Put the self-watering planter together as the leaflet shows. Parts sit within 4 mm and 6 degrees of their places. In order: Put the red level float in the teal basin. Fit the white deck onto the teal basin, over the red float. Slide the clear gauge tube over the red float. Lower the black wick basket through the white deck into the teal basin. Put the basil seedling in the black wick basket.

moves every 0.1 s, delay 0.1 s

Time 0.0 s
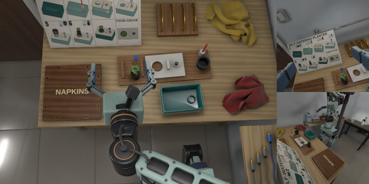C576 R488669311492542590600507506138e573626212

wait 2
B500502499
B499505497
B498508495
B498511494
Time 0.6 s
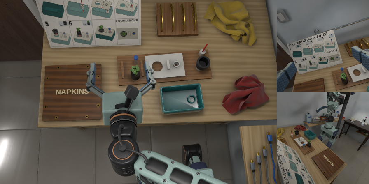C576 R487669311492542590600507505138e572626212

B498513492
B498515491
B497517490
B497519488
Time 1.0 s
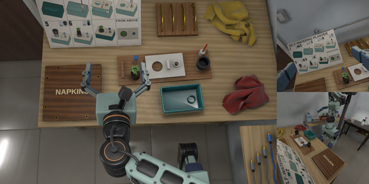C576 R484669311494542590600507503138e567626210

B496521487
B496523486
B496526484
B496527483
